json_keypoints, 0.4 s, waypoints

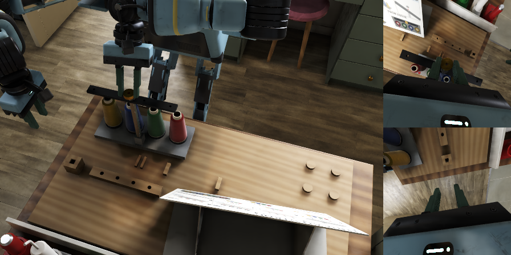R 573 -180 234, 0 0 -100, 100 3 0, 33. L 459 30 282, 49 8 -87, 19 -98 2, 28. Base. Camera 985 360 966, -56 -17 -81, -30 95 0
{"right": {"points": [573.2, -180.8, 353.6, 546.6, -181.1, 233.6, 599.9, -179.7, 233.6]}, "left": {"points": [401.2, 20.2, 386.9, 464.1, 6.1, 282.8, 454.8, 53.6, 282.0]}, "base": [0.0, 0.0, 0.000]}

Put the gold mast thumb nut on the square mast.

{"right": {"points": [573.4, -180.9, 353.4, 546.7, -181.0, 233.5, 599.9, -179.7, 233.4]}, "left": {"points": [389.4, 16.8, 379.3, 449.6, 16.3, 275.0, 445.7, 36.3, 274.7]}, "base": [-0.1, 0.0, 0.000]}
